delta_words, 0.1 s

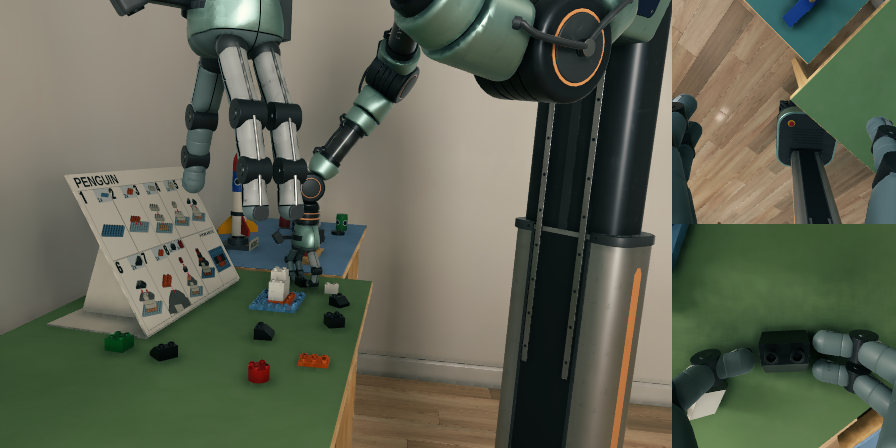R -57 346 1290, 0 100 0, -50 0 87, 40, tips 0 -29 129, 12 27 130, -12 28 130. L -74 35 390, 0 100 0, -53 0 85, 126, tips 0 75 145, 12 -74 147, -12 -74 147. Base. Camera 349, 1 15 99, 100 -6 0

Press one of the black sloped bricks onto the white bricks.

R right 0 close 10t500506500i500495500m500495500 L right 0
